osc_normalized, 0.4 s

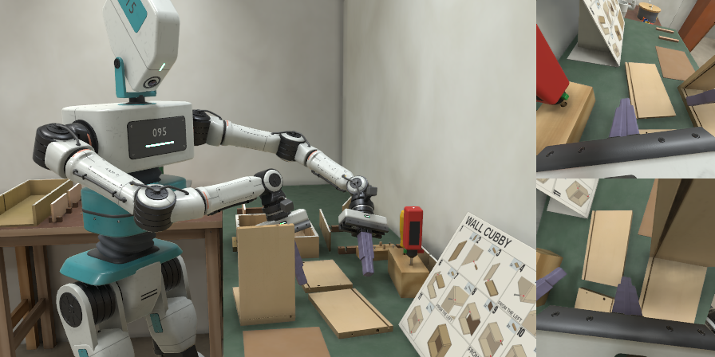R 521 100 65, 35 5 -94, -63 -73 -27, 0. L 636 242 66, 40 -62 -68, -64 -72 28, 0. Base. Camera 1190 -973 577, -57 80 -20, 82 58 -2

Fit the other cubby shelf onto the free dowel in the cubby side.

[0.008, -0.002, -0.025, 0.003, 0.000, -0.015, 1.00, -0.003, 0.000, -0.015, 0.000, 0.000, 0.000, 1.00, 0.000, 0.000, 0.000]
